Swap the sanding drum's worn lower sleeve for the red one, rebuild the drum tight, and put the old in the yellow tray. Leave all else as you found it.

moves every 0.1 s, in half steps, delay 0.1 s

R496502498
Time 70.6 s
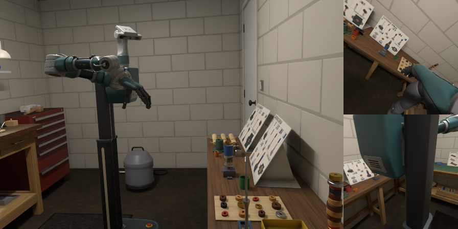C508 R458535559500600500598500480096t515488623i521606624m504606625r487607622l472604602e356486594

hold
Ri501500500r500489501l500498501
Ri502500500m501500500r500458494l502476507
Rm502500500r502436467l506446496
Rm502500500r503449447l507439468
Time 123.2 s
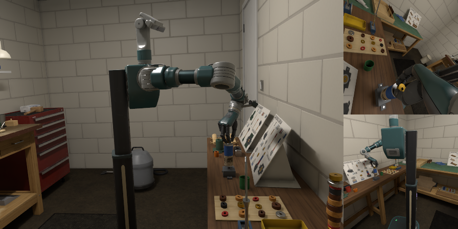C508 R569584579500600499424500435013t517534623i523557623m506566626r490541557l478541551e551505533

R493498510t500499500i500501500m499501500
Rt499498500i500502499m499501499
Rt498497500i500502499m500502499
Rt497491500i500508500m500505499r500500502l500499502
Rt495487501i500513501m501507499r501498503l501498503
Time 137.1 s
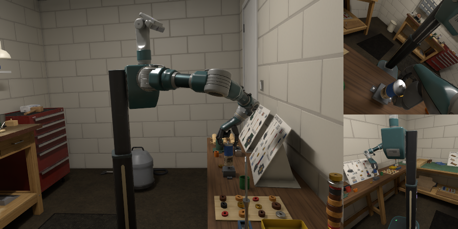C508 R567590580500600500401500514044t515517625i524576625m506577625r490540567l479539560e544512523

Rt500504500i500495500m500496500
Rt500505500i500495500m500496500
Rt500501500i500499500m500501500
Rt500505499i500498500m500499500r500500499l500500499
Rt500510498i499496499m500497499r500500497l500500497
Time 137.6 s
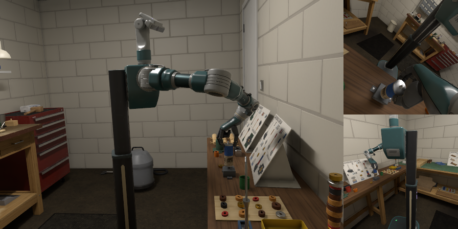C508 R567590580500600500401500514039t515519625i524572626m506574625r490540567l479539560e544512523

Rt501512497i499494498m500494498l501500497
Rt501511498r500500497
R497496501t501512498i499492499m500493499r500500497l501501497
R496490503m500494499r500500497
R496478503r500500497
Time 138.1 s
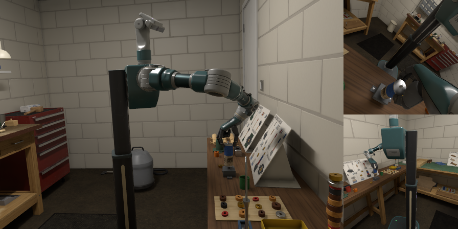C508 R567590580500600500401500514036t515521624i524572625m506573625r490540562l479540556e544512523

R496458503r500500497l500500498
R497440501
R496428503r500501497l500500498e496468491
R498426504
R504432511498502499500
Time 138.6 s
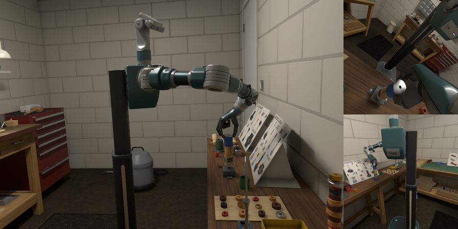C508 R567577580500600500401500514036t515520624i524571626m506572625r490540558l479540553e543508521

R514442521497506501500r499501499l500501499
R535464546499510502500
R551492568500514500500
R554526576500516500500r500501499l500501499e544514569
R550552570500518500500e538522568
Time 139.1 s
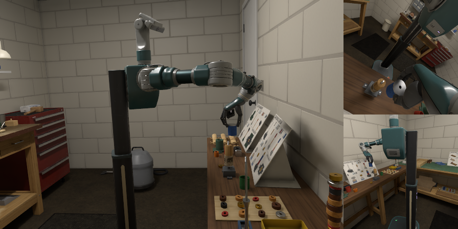C508 R575568591500600500402500522036t515520624i524571626m506572625r490541557l478541551e548504528

R539574555501522498500e530538557
R529588541501524498500e517546542
R520598528501522498500e512552535
R514602521499520497500e508554533
R508608515499520497500e504558529
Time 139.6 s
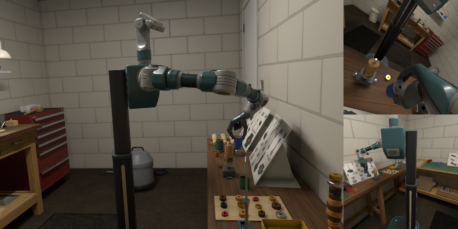C508 R584586602499600500408499538036t515520624i524571626m506572625r490542556l478542551e554513542

R504604511501518498500e497558523
R500596504501514498500e496556522
R499580502501510498500t501509499i500495499m500496499r500501500e496548522
R499556502t500502500i500499500m500499500r500501500e496532518
R497532501t500499500i500501500m500501500r500499500
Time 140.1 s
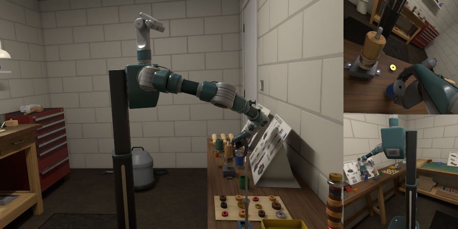C508 R586614604499600500414499551037t515520625i524571626m506572625r490543556l478542551e554527549

R497512501t500499500i500502500m500502500r500499500
Rt500499500i500502500m500502500
Rt500498500i500503500m500503500
Rt500494500i500507500m500506500r500500502l500499501
Rt500490500i500511500m500510500r500500504l500498504
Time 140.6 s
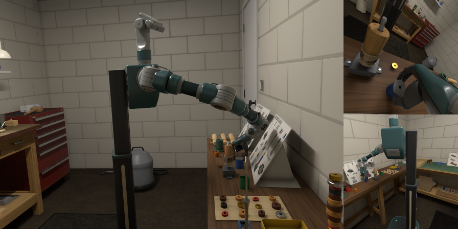C508 R586616604500600500414500551043t515517625i524575626m506576625r490542556l478542551e554530550

Rt500492500r500499503l501497504
Rr500499506l501499505
Rt500499500r500500504
R497486501r500500504l500500503
R497464501498502499500l500499502
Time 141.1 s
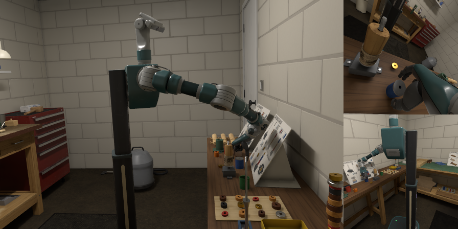C508 R586616604500600500414500551061t515509625i524585626m507585625r490541563l479539556e554530550

R497436501495510502500r500500502l500500502
R496410500489522508500r500500502e506450479
R491394496484534514500
R488390487478544518500r500499501
R479398474477550524500
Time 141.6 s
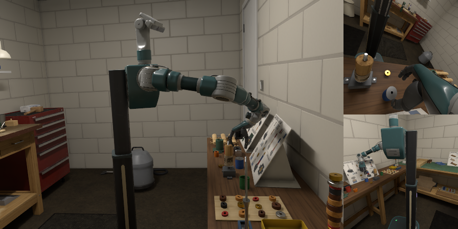C508 R585596603492599492425500566061t515509625i524585626m507585625r490541566l478539559e554519544

R470406461479552530500e479452447
R459426444480552530500
R448448429483552530500
R444480425487546527500
R448508429491536522500
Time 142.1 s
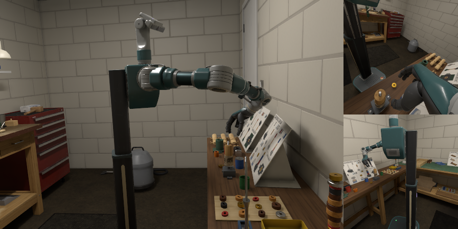C508 R576577591465593484458500591061t515509625i524585626m507585625r490540566l478539559e547509527

R461536449495524515500
R480560477497512510500e489522490
R494574495e509528513
R499580502e513532520
R497580501t500499500i500502500e512536521
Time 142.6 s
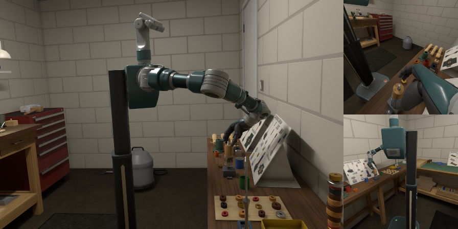C508 R568589580451587488477500597061t515509625i524585626m507585625r490540566l478539559e541513519

R496576500t501504500i500499500m500497500r500500499e513538524
R497564501t500501500i500499500m500498500r499500500
R496546503t500504500i500497500m500495500
R498524504t500504500i500496500m500495500
R497508501m500495500
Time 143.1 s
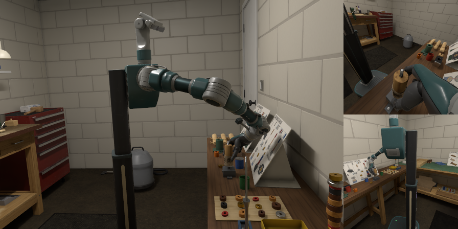C508 R568606580451587488477500597056t515511625i524584626m506581625r489540566l478539559e543521524

R497500501t500503500i500496500m500495500r501500500
Rt500504500i500495500m500495500
Ri500495500m500495500
Rt500504500i500494500m500498500
Rt500505500i500493500m500500499
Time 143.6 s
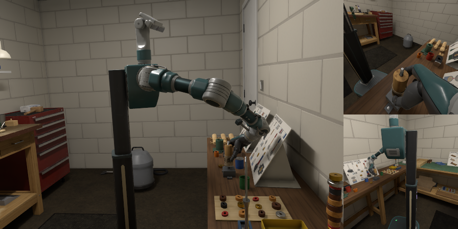C508 R568606580452587488477500597044t515517625i524576626m506575626r490540566l478539559e543522524

Ri500493500
Rt500505500i500498500
Rt500503499i499496499m500498500
Rt501508498i499494498m500495499r500501498l501500499
R496494503t501511498i499491498m500493499r500500497l501500497
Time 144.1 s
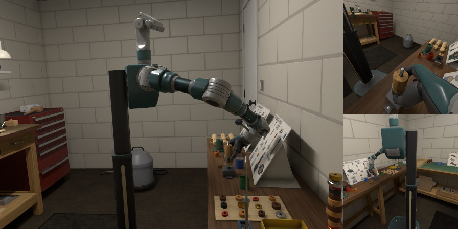C508 R568606580452587488476500597039t515520625i524573626m506575625r490540566l478539559e543522524

R497488505t501511498
R498472504m500495499r500500497
R496456503r500500497l500500498
R496442503l500500498
R499436502r500500497l500501498e496466487
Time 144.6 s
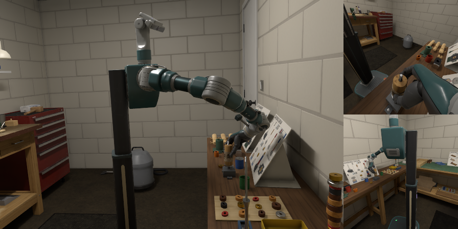C508 R568601580452587488476500597037t515521624i524572626m507573625r491540562l479540556e542520523

R499432502
R496432503r499500497l500501498
R496444503
R497458501
R499476502t502511498r500501499l500501498
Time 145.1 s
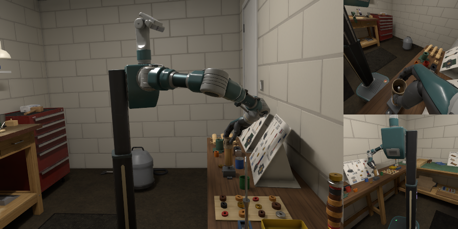C508 R568584580452587488476500597037t515521624i524572626m507573625r490540558l478541553e540512518

hold
R496498503
Rr500501499
R497498501
R497482501
R498462504500502500500i499493499r500502499
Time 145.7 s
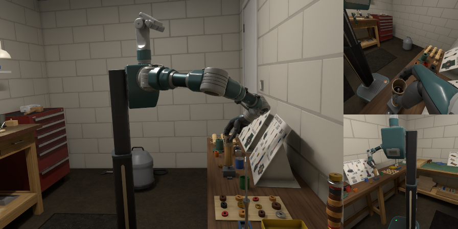C508 R568582580452587488476500597037t515521624i524572626m507573625r490541556l478542551e540511518

R500450518500504500500e499478497
R505448536500508500500e508476506
R512460566500512500500
R518480589500518500500
R519502601500522500500
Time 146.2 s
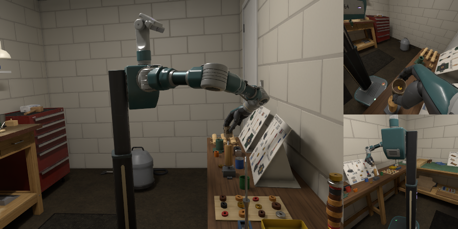C508 R569571587451587491482500598037t515521624i524572626m507573625r490543556l478542551e541506519

R520516599500524500500e533510546
R516532593500526500500e532514547
R514548588500528500500e527520545
R512568575501528498500
R511580563501530498500
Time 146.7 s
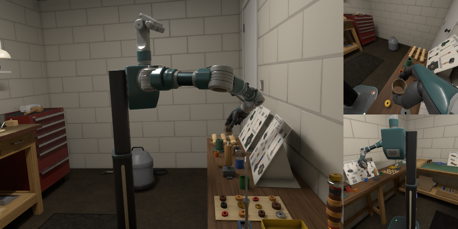C508 R575577613449586501503501600037t515521624i524572626m507573625r490543556l478542551e549509531

R507592548501528498500
R506598537501526498500e504552524
R504602524501524498500e502552523
R501604516501522498500
R498600508499518497500
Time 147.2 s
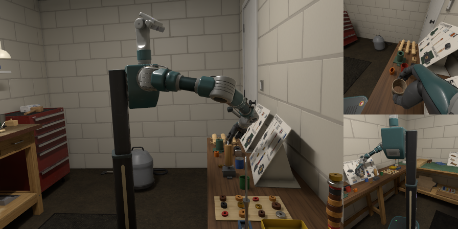C508 R577600625451586513526500597037t515521624i524572626m507573625r490543556l478542551e552521539

R498588504499514497500t500509498i499494499
R498564504t500504500i500498500m500498500
R497540501t500499500i500501500m500501500
R497518501i500501500
Rt500499500i500502500m500502500
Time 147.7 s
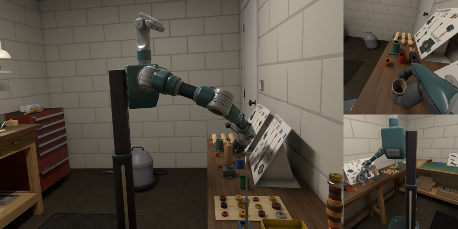C508 R578620627453587517535500593039t515519625i524573626m507573625r490543556l478542551e550534542

Rt500498500i500502500m500503500
Rt500496500i500505500m500505500
Rt500491500i500510500m500509500r500499502l500499501
Rt500493500m500507500r500498506l501498505
Rr500498504l500498504
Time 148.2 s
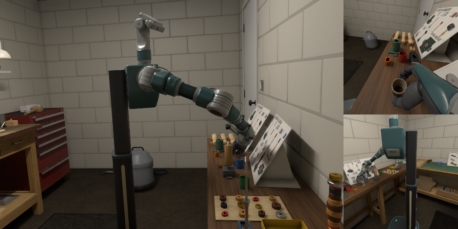C508 R578621627453587517535500593053t515513625i524581626m507581625r490542557l478541551e549535543

Ri499501499r500498507l501499506
R497490501
R497472501r500500504l501500504
R499450506r500500502l500500502
R501434516
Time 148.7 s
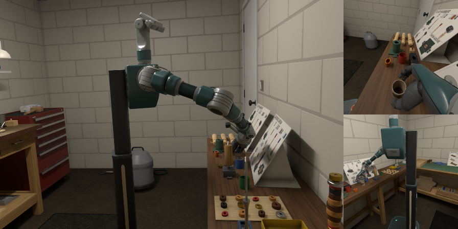C508 R578617626454587517536500593058t515510625i523583625m507584625r490540565l479539559e550533541

R505432536
R508444564e525470539
R512462589t500499500i500501500e530482566
R516480602e526498582
R515492604m500501500e521508589
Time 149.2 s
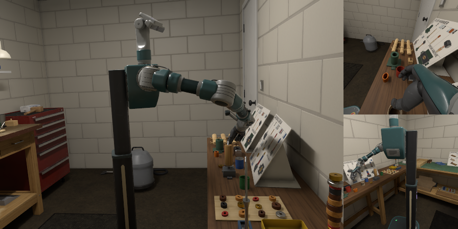C508 R580604638454587517535500594059t515510625i523584625m507584625r490540566l479539559e554525547

R515502604e514514594
R514510597
R512524580
R505534556
R502532528
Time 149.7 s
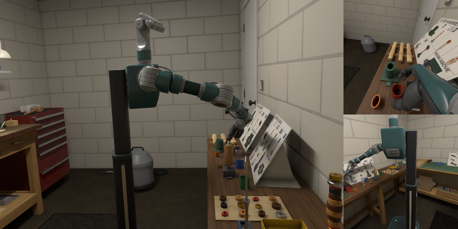C508 R584607665453587517535501594060t515509625i523584625m507584625r490540566l479539559e558530571

R500522509
hold
hold
hold
hold
R494512499e493520501
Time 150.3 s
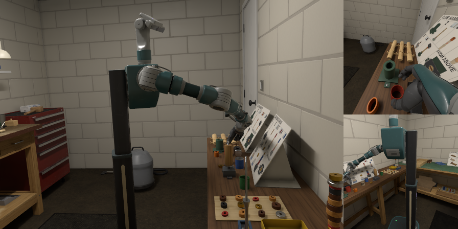C508 R585611667453587518536500593060t515509625i523584625m507584625r490540566l479539559e556534576

R492524498t500502500i500497500m500497500e487534503
R492536498t500503500i500498500m500498500
R495534502501502498500t500508500i500496501m499496500r500501498l500500498
R495528502t500504500i500496500m500496500r500500501l500499500
R496518500t500504500i500495500m500495500l500500501
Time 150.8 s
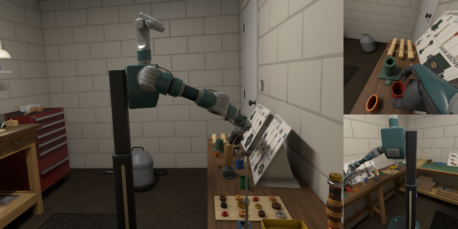C508 R584617667453587518536500593055t515512625i523582625m507582625r490540565l479539559e554540577

R497508501t500504500i500495500m500495500
Ri500495500m500495500
Rt500504500i500495500m500495500
Rt500504500i500495500m500495500
Rt500504500i500495500m500495500
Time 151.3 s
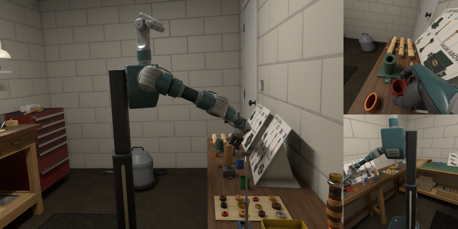C508 R584620667454587518536500593041t515518625i523574625m506574625r490540567l478539560e553542578

R497500501t500502500i500499500m500499500
Rt500507498i500498499m500498499r500500498l501500499
Rt501511498i500497499m500497499r500500497l501500497
R497496501t501512498i500495499m500495499
R497476501500498500500t501512498i499494499m500494498r500500497l501500497
R496450500r500500497l500500497
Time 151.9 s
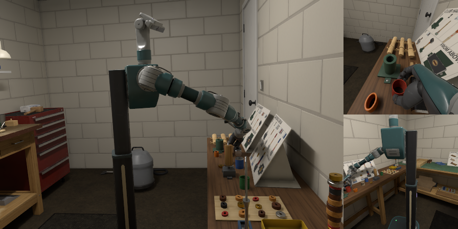C508 R584619667454587518536500593037t515520624i524573625m507573625r491540564l479539558e553542578

R498420495500494500500m499493498e521446472
R495400488500490500500r500500497l500500498e524434470
R495390479500488500500i500494499m500494499r500500497l500501498e522432464
R490394470500486500500e516436459
R488400456499484502500t500511498r499501498l500501498
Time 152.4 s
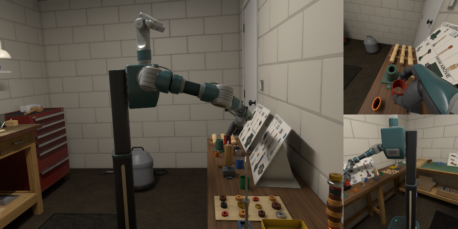C508 R583599664453587515530499595037t515520624i523572625m506572625r491540560l479540554e558528570

R486406444499482502500
R486416430499482502500
R484426420500482500500r500501498l500501499
R481438412499480502500e487466436
R479448407499478502500e483470436
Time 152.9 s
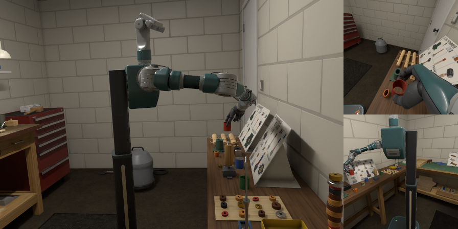C508 R580576648452587508516500599037t515520624i524572625m507573625r490541557l478541552e558515554

R479460403499478502500t501511498i499494499r500502499l500500499e478482436
R479470398499480502500e475490434
R478478395499480502500e473490437
R478484393499480502500e469490437
R478490393500480500500
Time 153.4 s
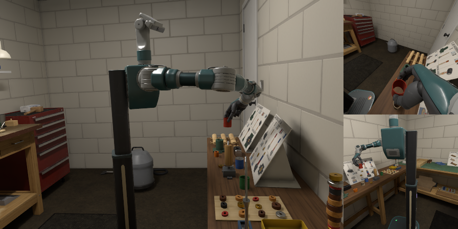C508 R575566622450587499498500600037t515520624i524572625m507573625r490543556l478542551e552510536

R478496393500482500500
R478504393499484502500
R478510393497484501500e462498450
R480522401497486501500
R482532415500490500500
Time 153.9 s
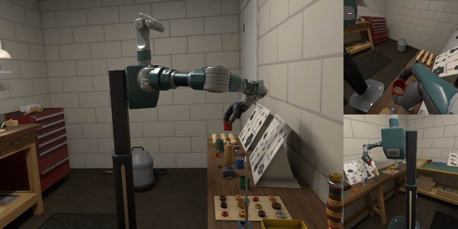C508 R570565593451587492483500598037t515520624i524572625m507573625r490543556l478542551e542509520

R487540446500492500500
R494534477
R499520497t502511498m499494498
R499508502
hold
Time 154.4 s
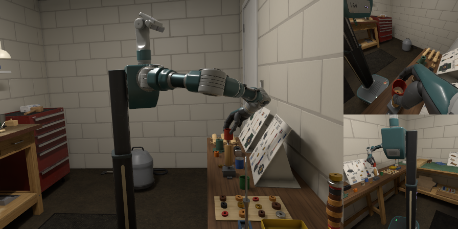C508 R568573580452587489477499597037t515520624i524572625m507573625r490543556l478542551e537511515

hold
R495514502500500496500
R492528503502500492500
R492534503502500492500
R496530503
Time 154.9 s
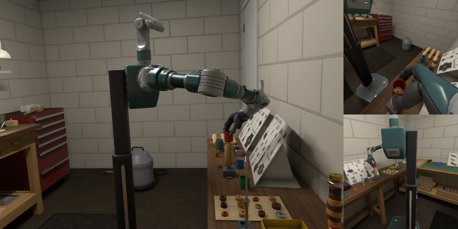C508 R567577580454588489477500597037t516520624i524572625m506572625r490543556l478542551e537513515

R496530503
R499534502e505508507
R497544501e510510512
R497554501
R497560501
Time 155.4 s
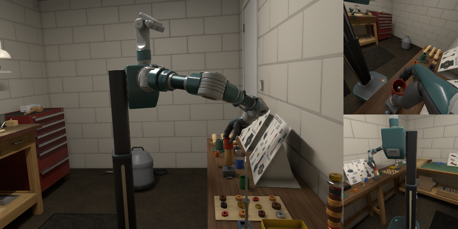C508 R568586580456589490477500597037t516520624i524572625m506572625r490543556l478542551e538515516

R497562501
R497558501
R497554501t500509499i499496500m500496499
R497540501t500503500i500499500m500498500
R497526501t500499500i500501500m500501500
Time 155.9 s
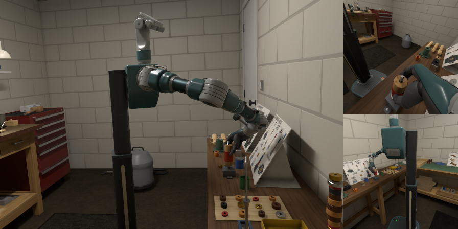C508 R567602580455589490477500597037t516520624i524572625m506572625r490543556l478542551e539523520

R497512501t500499500m500501500
R499502502500500500500t500498500i500502500m500502500
R499498502t500498500i500502500m500502500
Rt500495500i500506500m500506500r500499501l500499501
Rt500492500i500509500m500509500r500499502
